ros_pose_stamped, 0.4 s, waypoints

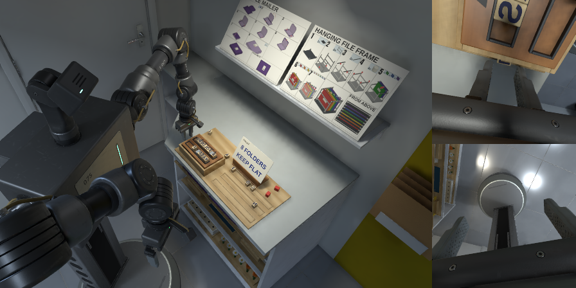R 370 -111 434, 0 0 -100, 0 -100 0, 110. L 122 603 58, 0 0 -100, -49 -87 0, 32. Camera 597 -426 1223, -20 65 -73, 94 33 3
right_pose: {position: {x: 0.3705, y: -0.1105, z: 0.4338}, orientation: {x: -1.000, y: 0.000, z: 0.000, w: 0.000}}
right_gripper: {position: 0.1100}
left_pose: {position: {x: 0.1215, y: 0.6034, z: 0.0580}, orientation: {x: 0.968, y: -0.251, z: -0.001, w: 0.000}}
left_gripper: {position: 0.0320}

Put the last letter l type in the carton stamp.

right_pose: {position: {x: 0.3708, y: -0.1100, z: 0.4338}, orientation: {x: -1.000, y: 0.000, z: 0.000, w: 0.000}}
left_pose: {position: {x: 0.1225, y: 0.6035, z: 0.0303}, orientation: {x: 0.971, y: -0.241, z: -0.001, w: 0.000}}
left_gripper: {position: 0.0280}
